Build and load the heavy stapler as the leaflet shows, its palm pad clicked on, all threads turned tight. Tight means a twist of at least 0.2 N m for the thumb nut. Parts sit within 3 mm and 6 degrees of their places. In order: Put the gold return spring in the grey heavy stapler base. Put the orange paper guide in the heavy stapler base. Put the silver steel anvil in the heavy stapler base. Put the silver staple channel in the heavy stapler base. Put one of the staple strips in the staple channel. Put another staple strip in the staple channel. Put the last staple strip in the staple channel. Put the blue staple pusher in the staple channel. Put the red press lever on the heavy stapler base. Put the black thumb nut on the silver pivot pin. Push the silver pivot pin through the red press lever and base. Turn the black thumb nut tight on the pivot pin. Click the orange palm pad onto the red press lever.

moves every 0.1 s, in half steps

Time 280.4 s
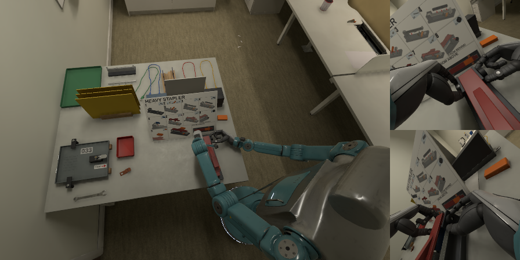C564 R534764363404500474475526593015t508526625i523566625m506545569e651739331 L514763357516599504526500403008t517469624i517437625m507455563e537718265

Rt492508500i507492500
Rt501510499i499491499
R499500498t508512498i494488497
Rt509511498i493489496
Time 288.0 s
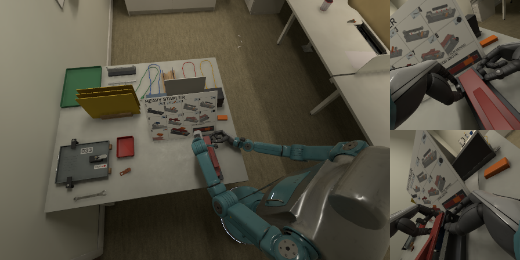C564 R534764362404500474475526593016t515525625i516567625m507545569e651739330 L514763357516599504526500403008t517469624i517437625m507455563e537718265

Rt485506499i515495500
Rt488508500i511493500
Rt496508500i504492499
Rt504511499i497490498
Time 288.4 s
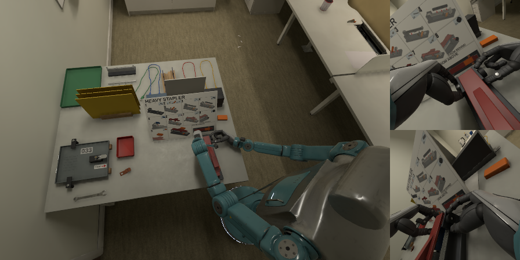C564 R534764363404500474475526593006t500532624i531560625m506545569e651739330 L514763357516599504526500403008t517469624i517437625m507455563e537718265

Rt509512499i494488497
Rt510508500i494490498
Rt510507499i494491497
Rt510507499
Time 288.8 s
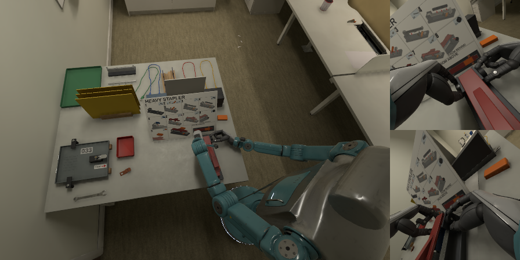C564 R534764363403500474475526593003t503534625i528559626m506545569e651739330 L514763357516599504526500403008t517469624i517437625m507455563e537718265

Rt511508498i494491496
Rt512508497i493491496
Rt513509497i493491496
Rt513511497i493490496
